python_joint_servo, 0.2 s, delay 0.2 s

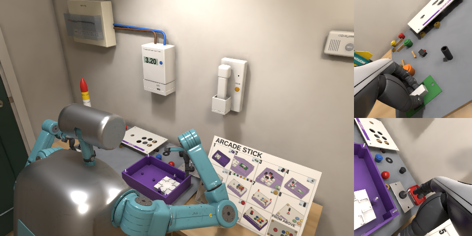R joints 78 34 -28 126 62 -113 36, 503 -167 144, 0 0 -100, 91 42 0, 96, tips 15 -12 123, 21 106 124, 4 106 125. L joints -1 43 57 129 62 -101 1, 374 498 29, 0 0 -100, -100 -10 0, 11, tips 15 -34 124, 21 -59 125, 4 -60 126. Torso joints 152. Base. Camera -244 -657 842, 71 53 -46, 59 -81 -1
right.servo_j([1.358, 0.587, -0.492, 2.199, 1.084, -1.977, 0.632])
right.gripper.move(0.096)
right.move_thumb(0.015, -0.012, 0.123)
right.move_index(0.021, 0.106, 0.124)
right.move_middle(0.004, 0.106, 0.125)
left.servo_j([-0.009, 0.744, 0.994, 2.253, 1.087, -1.765, 0.012])
left.gripper.move(0.011)
left.move_thumb(0.015, -0.034, 0.124)
left.move_index(0.021, -0.059, 0.125)
left.move_middle(0.004, -0.060, 0.126)
torso.move(0.152)
base.move(0.000, 0.000, 0.000)

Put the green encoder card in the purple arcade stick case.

right.servo_j([1.361, 0.586, -0.491, 2.199, 1.086, -1.979, 0.633])
left.servo_j([0.070, 0.797, 0.978, 2.264, 1.111, -1.841, 0.071])
left.gripper.move(0.000)
left.move_thumb(0.016, -0.049, 0.120)
left.move_index(0.021, -0.049, 0.121)
left.move_middle(0.004, -0.055, 0.123)
torso.move(0.151)
